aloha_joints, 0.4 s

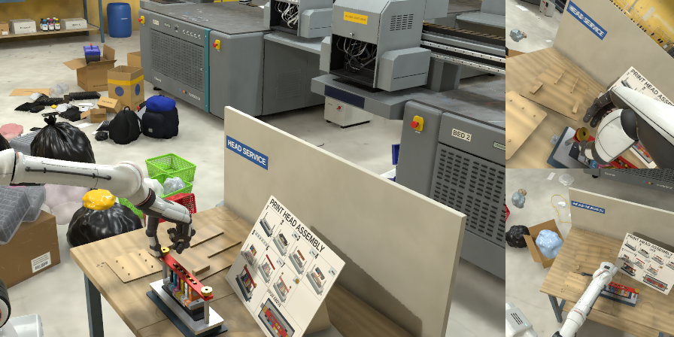R joints -6 -11 117 -3 44 -26, 557 94 150, -1 0 -100, 97 26 -1, 39, tips 17 35 177, 34 95 178, 9 95 178, -14 57 94, -31 55 84. Torso joints 364. Base. Camera 229 -1426 1055, 33 86 -39, 94 -35 3
[-0.105, -0.189, 2.042, -0.048, 0.769, -0.450, 0.29, 0.017, 0.035, 0.177, 0.034, 0.095, 0.178, 0.009, 0.095, 0.178, -0.014, 0.057, 0.094, -0.031, 0.055, 0.084, 0.364, 0.000, 0.000, 0.000]

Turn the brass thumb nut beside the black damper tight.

[-0.147, -0.274, 2.120, -0.089, 0.762, -0.379, 0.27, 0.023, 0.038, 0.177, 0.034, 0.095, 0.178, 0.009, 0.096, 0.178, -0.014, 0.057, 0.094, -0.030, 0.056, 0.084, 0.364, 0.000, 0.000, 0.001]
